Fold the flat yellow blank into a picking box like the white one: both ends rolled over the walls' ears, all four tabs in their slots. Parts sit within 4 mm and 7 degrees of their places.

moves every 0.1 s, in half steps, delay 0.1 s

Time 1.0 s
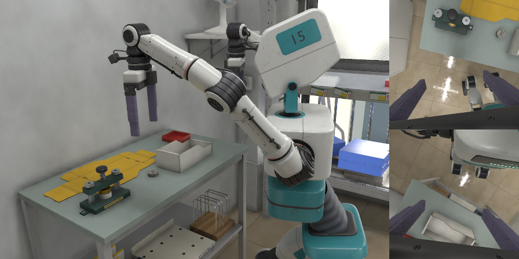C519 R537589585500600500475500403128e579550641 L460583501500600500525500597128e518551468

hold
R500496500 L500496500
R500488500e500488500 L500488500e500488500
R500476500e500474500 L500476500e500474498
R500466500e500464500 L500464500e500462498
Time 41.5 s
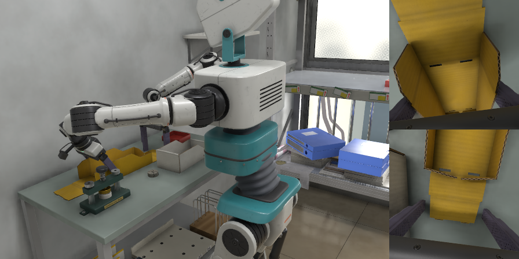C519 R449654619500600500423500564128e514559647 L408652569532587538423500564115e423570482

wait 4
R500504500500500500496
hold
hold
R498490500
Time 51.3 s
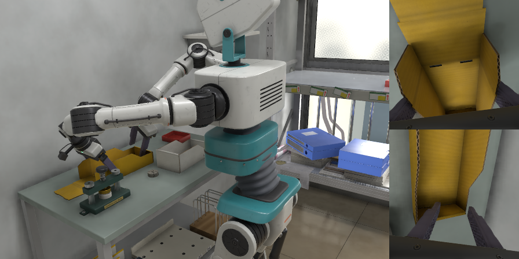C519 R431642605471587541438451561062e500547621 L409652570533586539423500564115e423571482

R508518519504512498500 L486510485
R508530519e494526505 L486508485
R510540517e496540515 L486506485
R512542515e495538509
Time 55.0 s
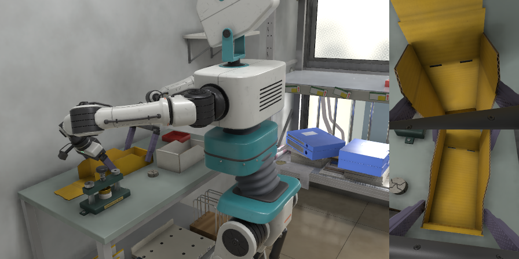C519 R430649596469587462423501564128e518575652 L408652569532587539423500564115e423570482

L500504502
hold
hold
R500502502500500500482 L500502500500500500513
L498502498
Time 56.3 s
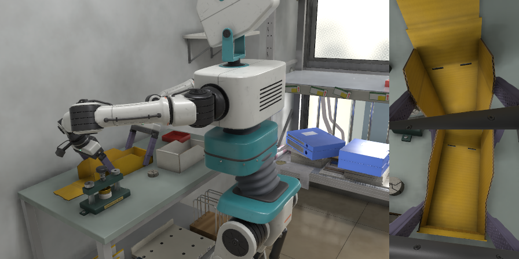C519 R429652595468587462423500564115e518577651 L405651565528590534423500564128e423568481

L451498443481500514500
R500508500500500500500 L463500458485500512500
L479502476
hold
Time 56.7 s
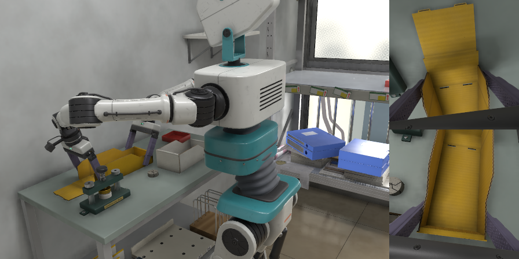C519 R429652595468587462423500564115e518577651 L395650553517596521423500564128e424563480

hold
hold
hold
L502500502500500500460
L502500502500500500460
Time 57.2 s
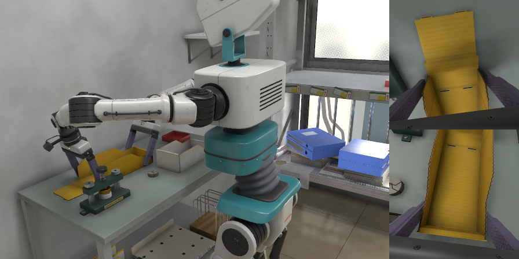C519 R429652595468587462423500564115e518577651 L394650553517597520423500564128e424563480

L500500502500500500460
L500502502
L502502504500500500460
L500500502500500500490
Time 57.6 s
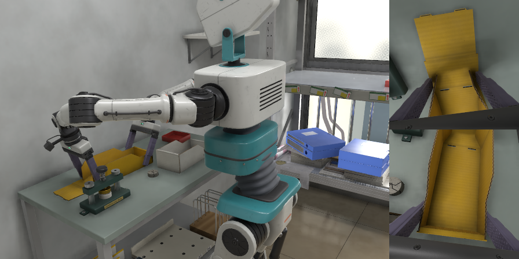C519 R429652595468587461423500564115e518577651 L395650553517597520423500564088e424563480

L502500504500500500490
L503500506500500500490
L505500509500500500490
L507500511500500500485
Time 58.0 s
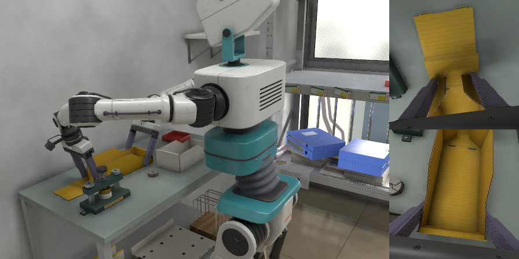C519 R429652595468587461423500564115e518577651 L395650554516597520423500564073e424563480

L521500524
L533500539
L540500550
L540500550
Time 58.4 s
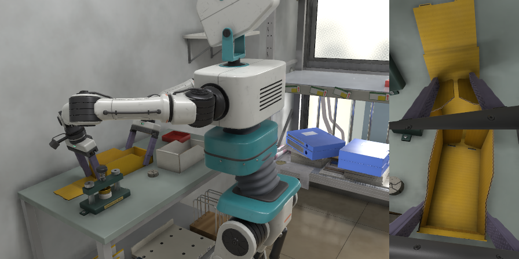C519 R429652595468587462423500564115e518577651 L399650557516597519423500564058e423562482

L540500550
L535500542
L521500524
L502502504
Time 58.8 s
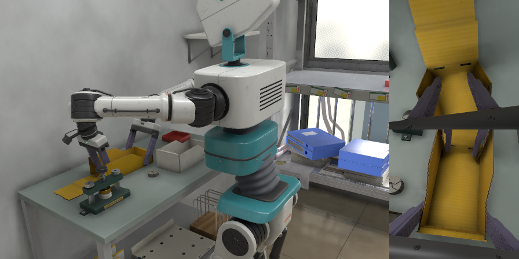C519 R430652595468587462423500564115e518577651 L406650567516597520423500564058e423562488

L482502480500500500500
L463500456498500502500
L449500439496500502500e505494471
R500508498500500500500 L442500434496500502500
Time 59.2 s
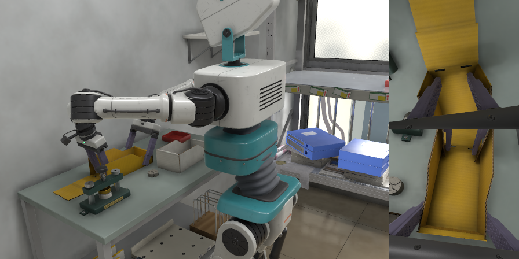C519 R429652595468587462423500564115e518577651 L403650563515597519423500564057e423562485

L451500441496500502500
L465502454496500502500
L479502476
hold
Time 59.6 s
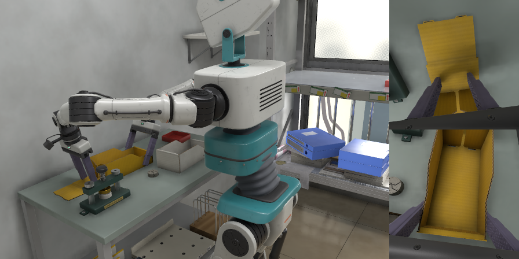C519 R429652595468587461423500564115e518577651 L393650550514598517423500564058e424562480

hold
hold
hold
L493502493496500502540
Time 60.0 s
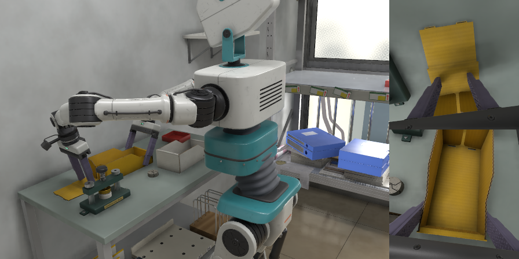C519 R429652595468587461423500564115e518577651 L392650549513598516423500564058e424562480

L484502484493500507540
L479504476489500509540
L477504472485500512540
L475504473485500512540
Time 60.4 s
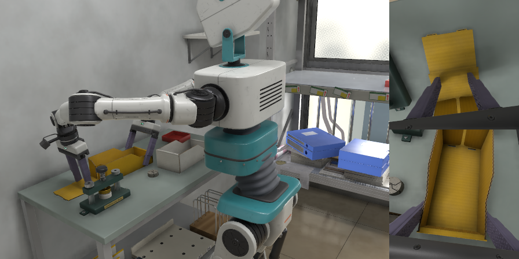C519 R429652595468587461423500564115e518577651 L389651546509599511423500564070e424562480

L475504475487500510536
L481504478491500507500
L486504485493500507500
L493508493
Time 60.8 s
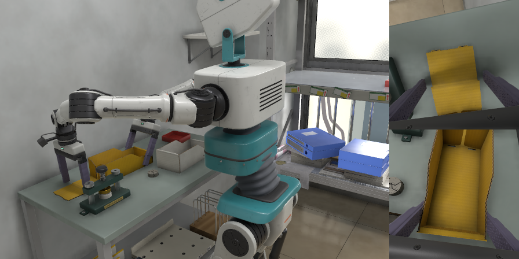C519 R429652595468586461423500564115e518577651 L384651541502600502423500564128e424560481

L498514498
L500516500
L500514500
L498508500
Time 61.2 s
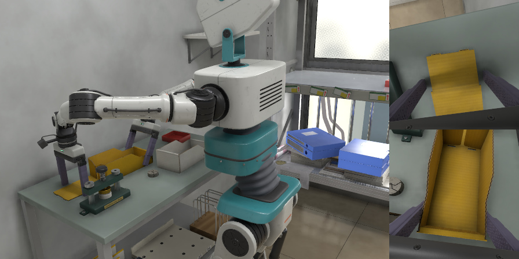C519 R429652595468586461423500564115e518577651 L384654540500600500423500564128e424561481

L498506500
hold
hold
L498506500500500500474
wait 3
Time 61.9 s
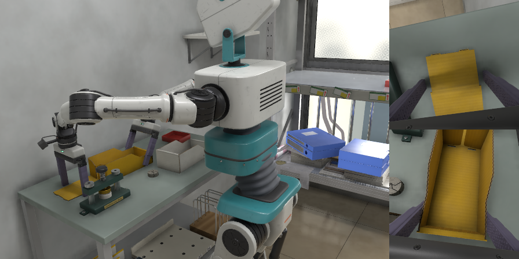C519 R429652595468586461423500564115e518577651 L384654540500600500423500564128e424561482

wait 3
L502506500500500500495
hold
hold
L502492500
L502476502
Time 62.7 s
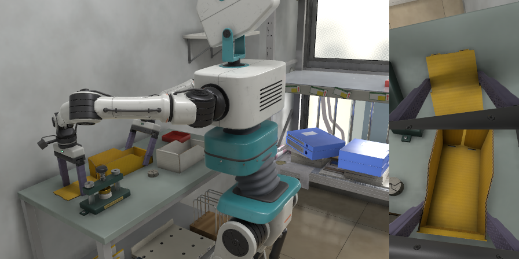C519 R429652595468586461423500564115e518577651 L383654540500600500423500564106e424561482

L505464506e502478500
L507464507
L507466511
L510466515
